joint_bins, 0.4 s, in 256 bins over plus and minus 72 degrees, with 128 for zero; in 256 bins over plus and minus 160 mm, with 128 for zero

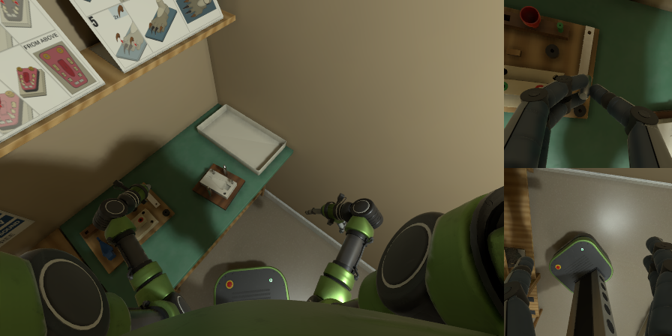R joints 40 -20 112 40 -93 83, 326 -331 107, 6 -4 -100, -54 -84 0, 126, tips 0 -75 146, 12 74 147, -12 74 147. L joints 35 -11 110 44 -65 87, 477 408 176, 41 27 -87, 73 -67 13, 1, tips 0 10 145, 12 -8 146, -12 -9 146. Torso joints 821. Base. Camera 99 -6 970, 50 -5 -86, -9 -100 0

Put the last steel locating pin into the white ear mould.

128 128 128 128 128 128 255 128 128 128 128 128 128 128 128 128 103 127 133 125 114 121 0 128 128 128 128 128 128 128 128 128 128 128 128 128
